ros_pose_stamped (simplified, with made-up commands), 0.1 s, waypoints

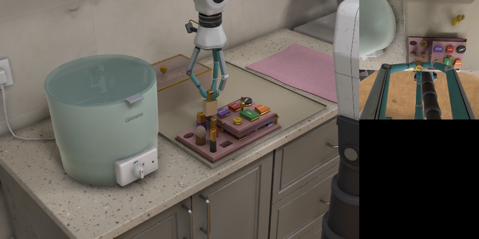R 431 35 176, 1 0 -100, -62 -79 0, 13, tips 0 -14 199, 11 9 199, -10 5 199. Base. Camera -387 1062 879, 58 -63 -51, -75 -66 -4
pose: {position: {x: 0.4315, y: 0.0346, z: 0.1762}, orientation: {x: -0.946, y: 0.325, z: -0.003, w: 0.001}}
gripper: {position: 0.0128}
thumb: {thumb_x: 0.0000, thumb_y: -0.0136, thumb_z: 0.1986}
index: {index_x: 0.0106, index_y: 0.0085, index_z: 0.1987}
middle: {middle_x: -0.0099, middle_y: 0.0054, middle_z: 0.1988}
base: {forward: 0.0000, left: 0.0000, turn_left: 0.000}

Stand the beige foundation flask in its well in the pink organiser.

pose: {position: {x: 0.3917, y: 0.0267, z: 0.1533}, orientation: {x: -0.954, y: 0.298, z: 0.001, w: -0.002}}
gripper: {position: 0.0000}
thumb: {thumb_x: 0.0000, thumb_y: 0.0045, thumb_z: 0.1921}
index: {index_x: -0.0104, index_y: -0.0084, index_z: 0.1877}
middle: {middle_x: 0.0121, middle_y: -0.0057, middle_z: 0.1887}
base: {forward: -0.0001, left: 0.0002, turn_left: 0.000}
